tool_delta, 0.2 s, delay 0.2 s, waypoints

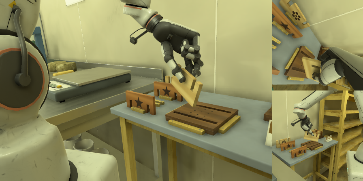R 149 150 629, 9 78 -62, 93 16 34, 8, tips 21 48 177, 34 78 178, 9 76 178, -14 61 80, -31 60 72. Base. Camera 294, -2 28 96, 100 9 0

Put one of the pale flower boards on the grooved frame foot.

R497502511492489488492t500508498i499497499m500494497r500500500l501499501 B500500500
